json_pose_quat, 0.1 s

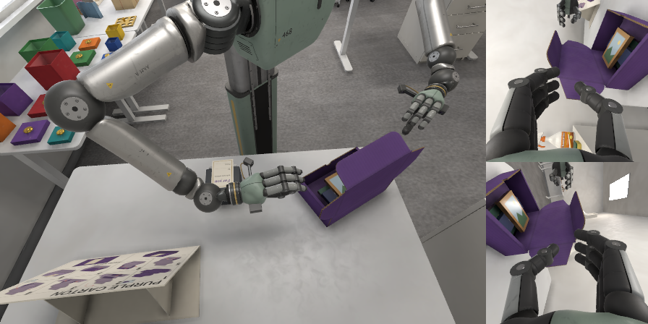R 397 -273 1011, 53 85 -1, 9 -4 100, 24, tips 0 -22 145, 23 20 146, 0 20 147, -23 20 147. L 480 108 1006, 13 -99 -3, -9 2 -100, 24, tips 0 21 145, 23 -20 147, 0 -20 147, -23 -19 146. Base. Camera 591 -530 1566, -51 29 -81, 63 77 -11
{"right": {"position": [0.397, -0.273, 1.011], "rotation": [0.163, 0.231, 0.674, 0.683], "gripper": 0.024, "thumb": [0.000, -0.022, 0.145], "index": [0.023, 0.020, 0.146], "middle": [0.000, 0.020, 0.147], "ring": [-0.023, 0.020, 0.147]}, "left": {"position": [0.480, 0.108, 1.006], "rotation": [0.016, -0.079, 0.714, -0.695], "gripper": 0.024, "thumb": [0.000, 0.021, 0.145], "index": [0.023, -0.020, 0.147], "middle": [0.000, -0.020, 0.147], "ring": [-0.023, -0.019, 0.146]}, "base": [0.000, 0.000, 0.000]}

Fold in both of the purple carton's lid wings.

{"right": {"position": [0.405, -0.280, 1.009], "rotation": [0.075, 0.309, 0.672, 0.669], "index": [0.023, 0.021, 0.146], "middle": [0.000, 0.021, 0.147]}, "left": {"position": [0.489, 0.112, 1.005], "rotation": [-0.066, -0.153, 0.730, -0.663], "thumb": [0.000, 0.022, 0.145], "middle": [0.000, -0.020, 0.146], "ring": [-0.023, -0.020, 0.146]}}
